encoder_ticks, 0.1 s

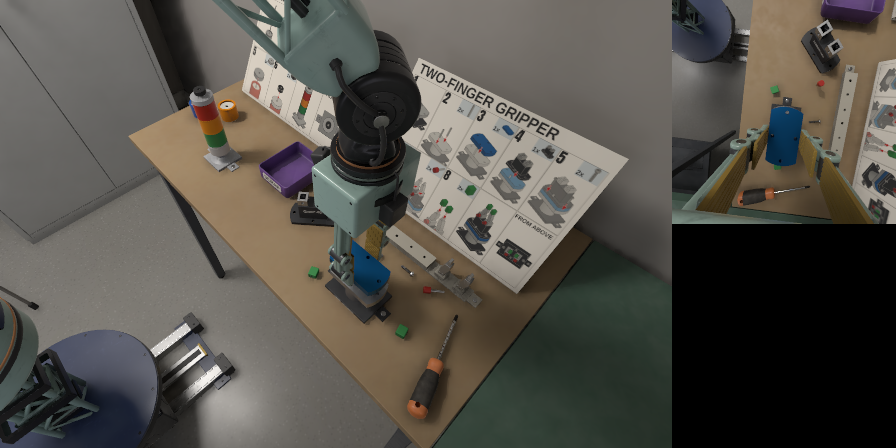R joints 37 46 96 0 39 -128, 687 -498 122, 0 0 -100, 100 0 0, 57. Torso joints 152. Base. Camera 428 -722 687, 40 44 -80, 73 -69 -1
2472,2569,3138,2051,2486,597,57,152,0,0,2048

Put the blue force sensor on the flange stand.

2472,2573,3138,2052,2481,597,48,152,0,0,2048
